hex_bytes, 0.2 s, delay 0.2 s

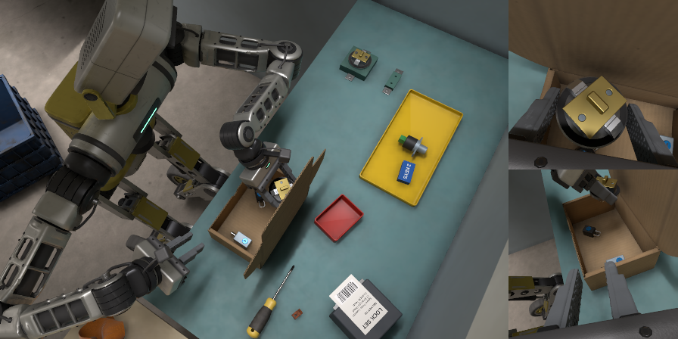R -164 901 225, 55 59 59, 74 0 -68, 26. L 38 976 377, 49 82 -31, -54 1 -84, 70. Base. Camera 1099, -3 91 41, 100 3 0

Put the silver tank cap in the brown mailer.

800800800800800800C3C7FE805805800800800739800800800
